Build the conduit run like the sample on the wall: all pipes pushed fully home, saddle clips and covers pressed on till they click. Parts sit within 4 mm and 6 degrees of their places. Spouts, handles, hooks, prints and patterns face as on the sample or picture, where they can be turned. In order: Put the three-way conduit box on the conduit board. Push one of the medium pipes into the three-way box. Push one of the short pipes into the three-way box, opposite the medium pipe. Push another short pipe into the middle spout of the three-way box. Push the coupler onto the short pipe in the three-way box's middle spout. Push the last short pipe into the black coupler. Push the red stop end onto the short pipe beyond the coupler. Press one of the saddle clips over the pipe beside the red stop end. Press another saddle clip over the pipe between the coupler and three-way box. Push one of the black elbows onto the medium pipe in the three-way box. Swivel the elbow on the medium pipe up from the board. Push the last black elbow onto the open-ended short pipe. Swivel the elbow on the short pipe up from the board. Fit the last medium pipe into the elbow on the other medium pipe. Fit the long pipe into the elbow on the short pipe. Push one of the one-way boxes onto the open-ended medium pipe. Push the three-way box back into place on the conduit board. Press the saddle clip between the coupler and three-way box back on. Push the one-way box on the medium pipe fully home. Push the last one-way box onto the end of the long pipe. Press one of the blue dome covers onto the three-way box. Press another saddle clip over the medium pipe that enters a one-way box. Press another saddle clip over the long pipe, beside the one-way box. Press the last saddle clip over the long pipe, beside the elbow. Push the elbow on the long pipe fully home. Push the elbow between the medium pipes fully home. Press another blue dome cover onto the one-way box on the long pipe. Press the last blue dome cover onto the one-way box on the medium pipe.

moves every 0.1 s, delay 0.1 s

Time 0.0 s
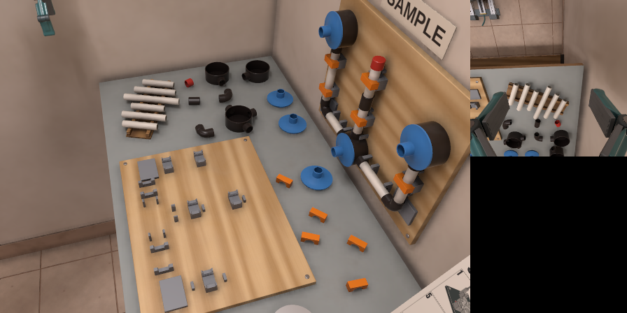C546 R388632492500600500471500596096e381584469

hold
R500497500
R500491500e500491500
R500482500e500482500
R500472500e500472500
R500466500e500466500
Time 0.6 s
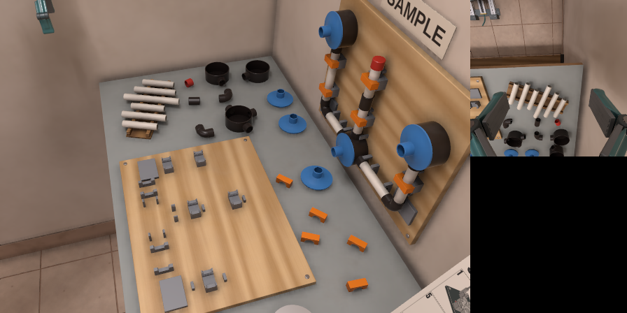C546 R388630492500600500471500596096e382581469

R500465500e500465500
R500468500e500468500
R500471500e500471500
R500476500e500475500
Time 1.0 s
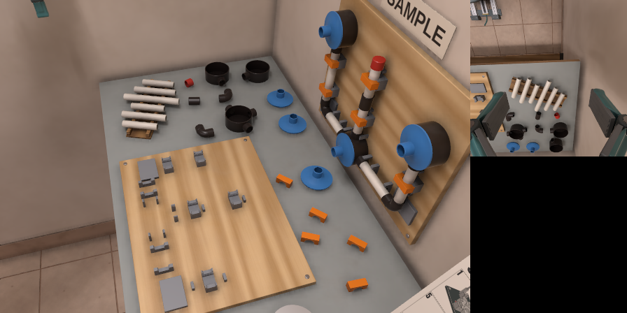C546 R388619492500600500471500596096e382571469

R500483500e499482500
hold
hold
hold
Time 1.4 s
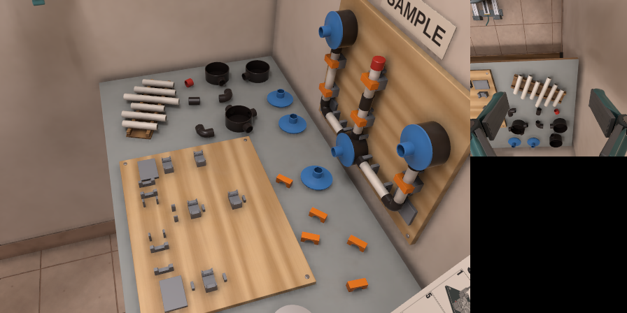C546 R388613492500600500471500596096e382564469

hold
B498500500
B489500500
B476500499
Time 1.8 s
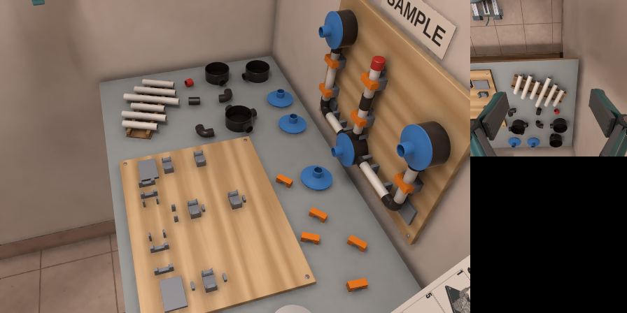C546 R388613492500600500471500596096e381564469

B465500499
B466500499
B479500500
hold
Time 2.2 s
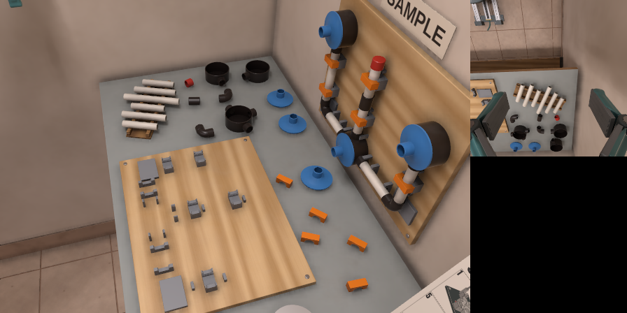C546 R375612488500600500471500596096e371564466

hold
hold
hold
hold
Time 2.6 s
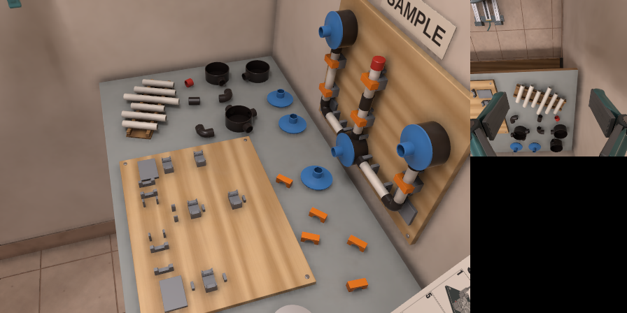C546 R376613488500600500471500596096e369564465

hold
hold
hold
R506500499500501500500
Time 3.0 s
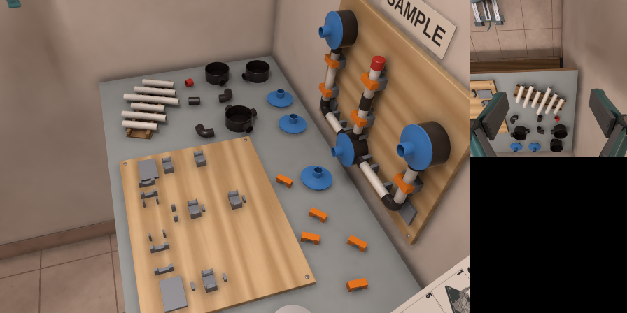C546 R376613488500600500471500596096e369564465

R515501499500502500500
R533508497500503500500
R549518496500505500500
R563529495500507500500
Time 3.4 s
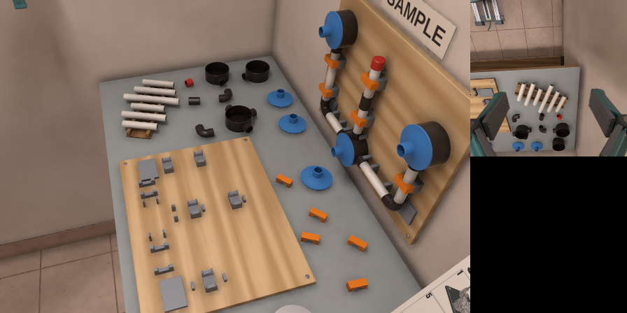C546 R382614487500600500473500596096e372564465

R570536494500508500500
R573540494500508500500
R574541493500508500500
R575541493500508499500
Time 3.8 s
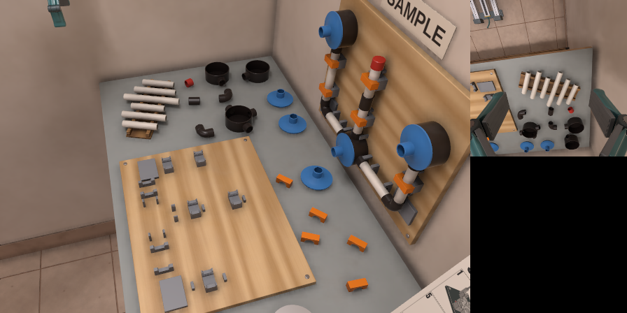C546 R404625486500600500481500598096e391573464

R575542493500508499500
R575541493500508499500
R575542494500508500500
R575542494500508500500
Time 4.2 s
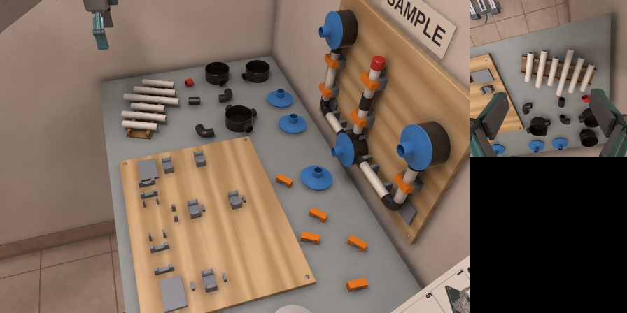C546 R428638485500600500490500599096e412585464

R574542494500508500500
R574542493500508499500
R574541493500508499500
R575542493500508499500
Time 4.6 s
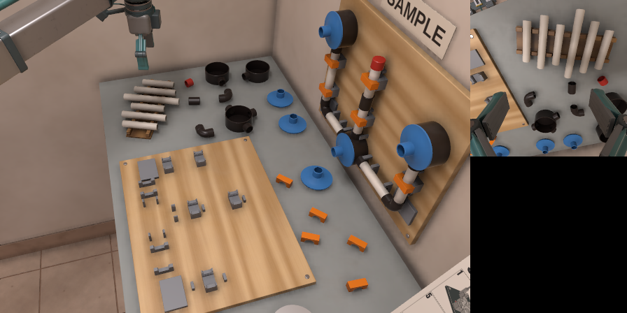C546 R452652483499600500499500600096e434596464

R575542494500508499500
R575542493500508500500
R575542493500508500500
R574542493500508500500
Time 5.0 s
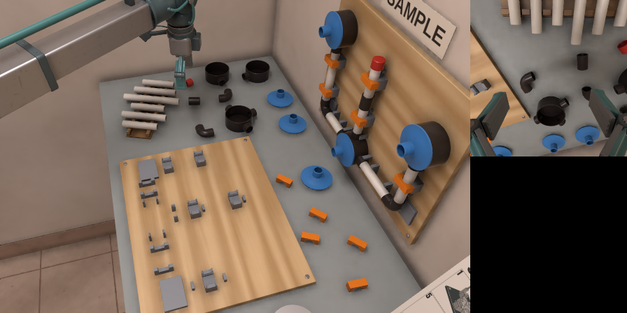C546 R476665482500600500508500600096e456608463

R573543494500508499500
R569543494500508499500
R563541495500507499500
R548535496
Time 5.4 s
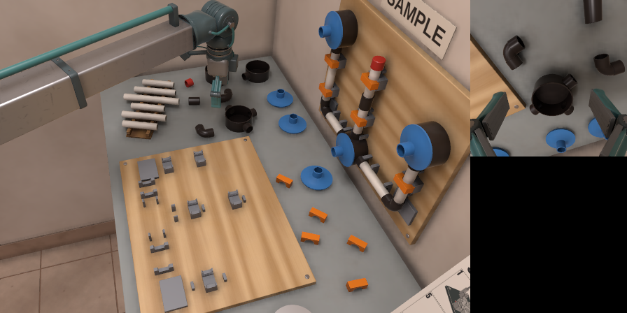C546 R499679480500600500517500599096e478620463

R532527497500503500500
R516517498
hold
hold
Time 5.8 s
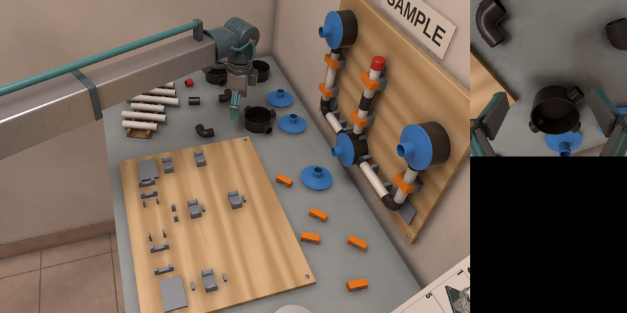C546 R509688479499600500520501598096e491629463

hold
hold
R504494500500501498500
R511489499500501497500
R526488498499501493500
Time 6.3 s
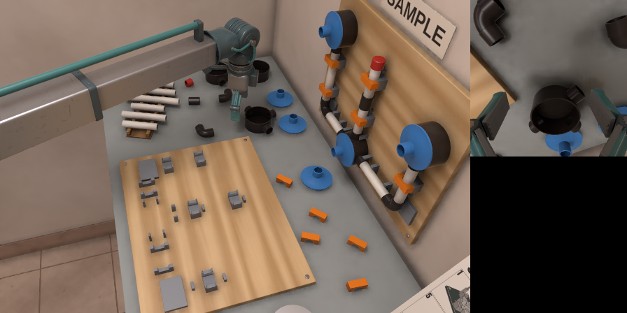C546 R510687479500600500520500598096e491630463

R540493497498501491500
R540502497498501491500
R531510497498501493500
R516510498
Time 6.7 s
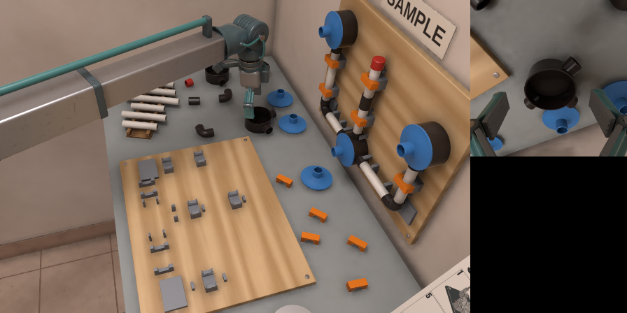C546 R521685479509600498522500598096e496627463

R507506499
hold
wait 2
R500504500
R499509500500500499500
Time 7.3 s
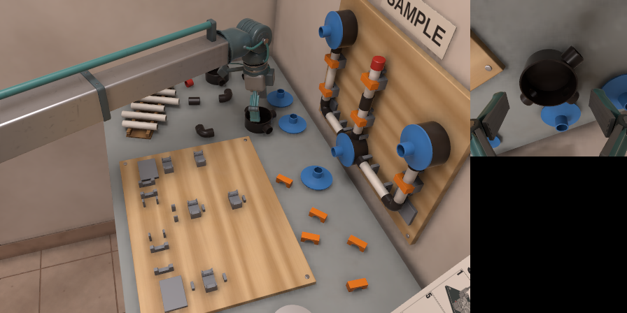C546 R524687478512599497522500598096e498630464

R499516500
R499520501
R499519500
R500516500
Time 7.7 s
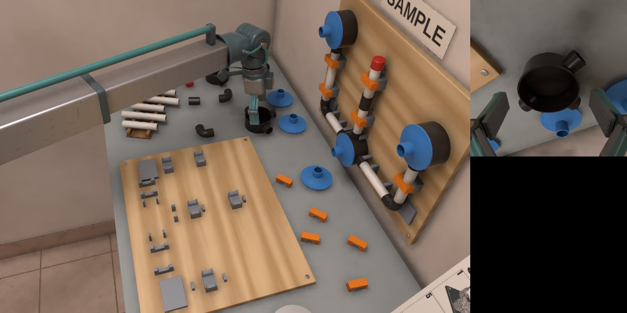C546 R523691478512599497522500598096e497633464

R500510500
hold
hold
R500500500500500500472
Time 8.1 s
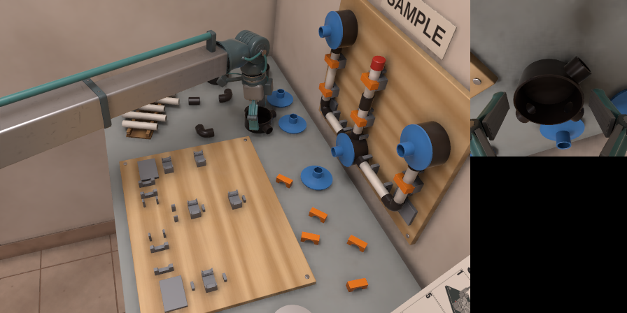C546 R523695479512599497522500598096e497637464

hold
hold
hold
hold
